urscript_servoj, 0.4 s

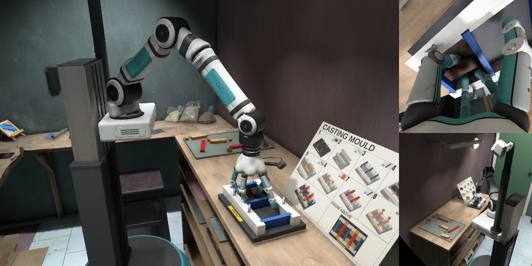R joints 40 45 92 0 42 124, 510 -370 56, 0 0 -100, -96 -27 0, 42, tips 0 -29 146, 95 -31 142, 17 23 146, -17 22 145, -95 -31 142. Torso joints 713. Base. Camera 295 -1234 584, 6 94 -33, 100 -7 -3
servoj([0.6910, 0.7938, 1.6056, 0.0059, 0.7400, 2.1693])
rq_move(188)
set_thumb([0.000, -0.029, 0.146])
set_index([0.095, -0.031, 0.142])
set_middle([0.017, 0.023, 0.146])
set_ring([-0.017, 0.022, 0.145])
set_little([-0.095, -0.031, 0.142])
set_torso([0.713])
set_base([0.000, 0.000, 0.0000])

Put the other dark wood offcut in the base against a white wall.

servoj([0.6942, 0.7770, 1.6221, 0.0401, 0.7261, 2.1410])
rq_move(210)
set_thumb([0.000, -0.021, 0.147])
set_index([0.113, -0.037, 0.129])
set_middle([0.012, 0.016, 0.147])
set_ring([-0.012, 0.017, 0.147])
set_little([-0.113, -0.037, 0.129])
set_base([0.000, 0.000, -0.0001])
